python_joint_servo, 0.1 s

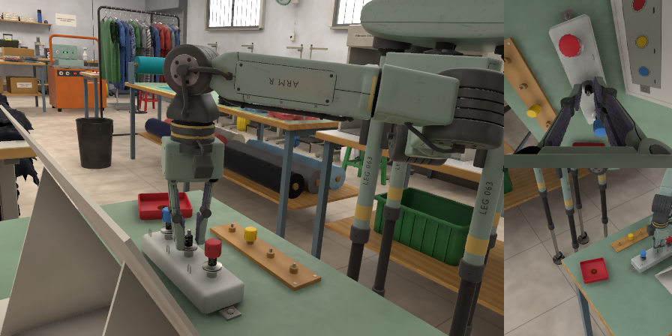R joints -28 105 86 94 75 92 -123, 723 -183 873, 0 0 -100, 84 -55 0, 21. Torso joints 579. Camera 1133 233 1143, -77 -58 -27, -61 79 7
arm.servo_j([-0.493, 1.839, 1.509, 1.641, 1.301, 1.610, -2.151])
arm.gripper.move(0.021)
torso.move(0.579)

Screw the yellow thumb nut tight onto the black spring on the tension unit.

arm.gripper.move(0.024)
